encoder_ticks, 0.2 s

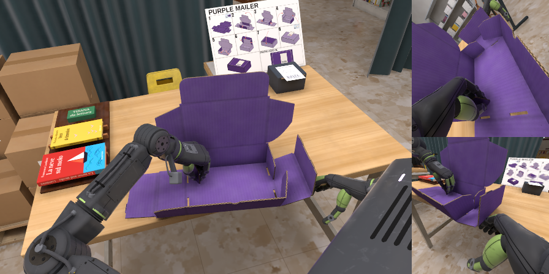R joints 81 59 -90 126 64 -33 63, 417 -59 796, -11 56 -82, 91 39 14, 72, tips 15 3 125, 21 90 125, 4 90 125, -12 91 122, -28 92 108. L joints 75 63 -63 101 95 -68 -34, 506 262 828, 18 10 -98, -42 91 2, 0, tips 17 -43 124, 24 -56 126, 4 -53 125, -12 -51 121, -26 -50 108. Torso joints 225. Base. Camera -73 186 1461, 76 5 -64, 1 -100 -6
2968,2722,1025,3486,2778,1671,2768,72,15,3,125,21,90,125,4,90,125,-12,91,122,-28,92,108,2905,2760,1331,3193,3126,1271,1665,0,17,-43,124,24,-56,126,4,-53,125,-12,-51,121,-26,-50,108,225,0,0,2048

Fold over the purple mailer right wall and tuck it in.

2985,2694,1062,3529,2688,1562,2903,72,15,2,124,21,90,125,4,90,125,-13,91,122,-28,93,108,2905,2758,1330,3190,3126,1269,1664,0,19,-72,109,20,-38,118,4,-44,121,-12,-49,120,-27,-50,109,225,0,0,2048
